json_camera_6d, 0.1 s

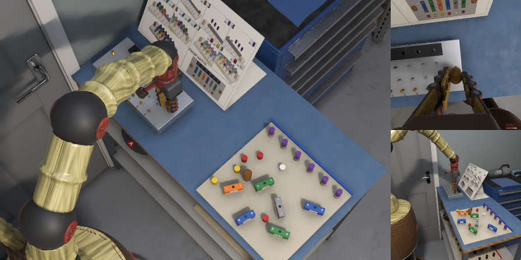R -77 -80 1736, 3 40 92, 63 70 -33, 25. Camera 1658, -3 -40 -92
{"arm": {"position": [-0.077, -0.080, 1.736], "rotation": [0.775, -0.589, 0.228, 0.631, 0.704, -0.325], "gripper": 0.025}}

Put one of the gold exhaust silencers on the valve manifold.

{"arm": {"position": [-0.074, -0.079, 1.744], "rotation": [0.775, -0.589, 0.228, 0.631, 0.704, -0.325], "gripper": 0.000}}
